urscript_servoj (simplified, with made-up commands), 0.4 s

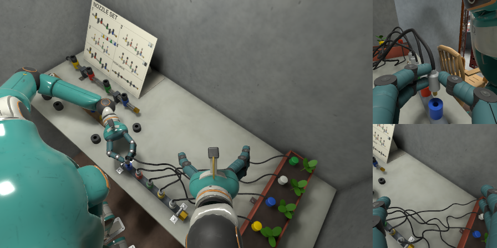R joints 72 84 -11 132 96 -68 102, 432 -145 390, 57 58 -58, 80 -56 22, 126, tips 0 -75 146, 12 74 147, -12 74 147. L joints 19 67 -33 124 147 -46 -15, 274 90 111, -11 -99 -7, -99 12 -9, 9, tips 0 12 143, 12 -12 145, -12 -15 146. Torso joints 446. Base. Camera 237 -269 850, 35 42 -84, 84 -55 7
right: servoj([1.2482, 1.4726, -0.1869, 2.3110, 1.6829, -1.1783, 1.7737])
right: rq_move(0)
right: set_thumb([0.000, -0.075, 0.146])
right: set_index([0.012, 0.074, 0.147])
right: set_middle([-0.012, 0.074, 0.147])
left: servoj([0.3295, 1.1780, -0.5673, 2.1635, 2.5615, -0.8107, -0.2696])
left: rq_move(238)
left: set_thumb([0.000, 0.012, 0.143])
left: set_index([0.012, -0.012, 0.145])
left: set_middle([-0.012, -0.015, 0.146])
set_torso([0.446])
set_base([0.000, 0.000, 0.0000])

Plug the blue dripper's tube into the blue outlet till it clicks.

right: servoj([1.2491, 1.4733, -0.1864, 2.3110, 1.6834, -1.1785, 1.7739])
left: servoj([0.2891, 1.1190, -0.5362, 2.1223, 2.4891, -0.8546, -0.2798])
left: rq_move(255)
left: set_thumb([0.000, -0.013, 0.130])
left: set_index([0.012, 0.007, 0.136])
left: set_middle([-0.012, 0.008, 0.136])
